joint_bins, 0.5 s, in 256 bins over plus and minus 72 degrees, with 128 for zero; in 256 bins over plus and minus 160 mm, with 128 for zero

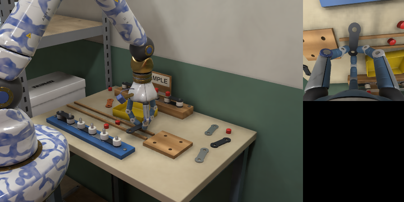R joints 16 29 3 116 -2 35 -66, 465 -93 40, 1 0 -100, 58 82 1, 20, tips 0 -20 146, 14 9 146, -15 9 145. Torso joints 516. Base. Camera -257 -718 536, 71 58 -40, 63 -77 0

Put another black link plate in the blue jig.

114 114 118 141 136 130 173 9 128 131 126 124 126 125 131 125 126 128 128 128 128
